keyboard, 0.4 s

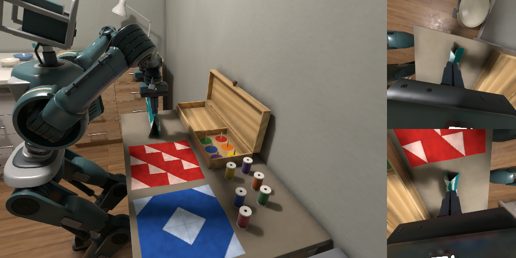R -147 430 875, 0 100 0, -95 0 -32, 2. L -208 430 1053, 0 100 0, 95 0 30, 2. Base. Camera 1354, 3 51 86, 100 -5 0

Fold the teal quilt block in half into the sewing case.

R> d17 r34 w2 i1 l4 x2 L> d17 r33 w1 i2 l4 x2
